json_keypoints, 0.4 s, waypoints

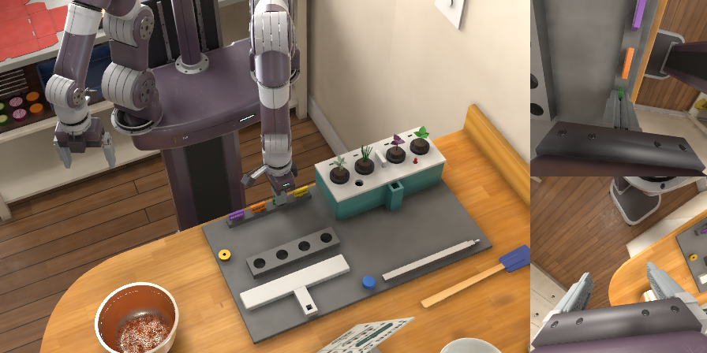R 182 -334 261, 0 0 -100, 42 91 0, 94. L 315 84 49, 1 0 -100, -100 -1 -1, 6. Base. Camera 1378 -324 1519, -60 21 -77, 38 92 -5
{"right": {"points": [182.1, -334.0, 380.7, 158.4, -386.2, 260.8, 206.1, -282.7, 260.5]}, "left": {"points": [314.3, 84.3, 169.0, 302.3, 84.1, 48.9, 328.0, 84.4, 49.1]}, "base": [0.0, 0.0, 0.000]}

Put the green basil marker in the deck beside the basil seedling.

{"right": {"points": [182.2, -334.1, 380.6, 158.6, -386.2, 260.7, 206.3, -282.7, 260.5]}, "left": {"points": [312.1, 93.7, 238.1, 302.8, 93.5, 118.0, 322.8, 93.8, 118.1]}, "base": [-0.1, 0.0, 0.000]}
